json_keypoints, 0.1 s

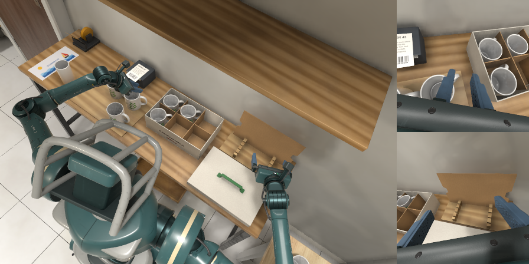R 455 -376 298, 85 22 -47, 25 -97 0, 110. L 565 296 188, 58 -35 -74, -52 -86 0, 29. Base. Camera -58 -225 1149, 49 14 -86, 45 -89 11
{"right": {"points": [353.1, -402.5, 354.9, 439.1, -312.8, 298.3, 471.8, -438.7, 298.0]}, "left": {"points": [495.0, 338.1, 276.0, 552.1, 275.6, 187.6, 577.3, 317.2, 187.8]}, "base": [0.0, 0.0, 0.000]}

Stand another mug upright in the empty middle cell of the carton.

{"right": {"points": [353.0, -402.2, 354.8, 439.0, -312.6, 298.2, 471.6, -438.4, 297.8]}, "left": {"points": [486.4, 390.8, 270.0, 540.7, 325.9, 181.6, 567.6, 366.3, 181.8]}}
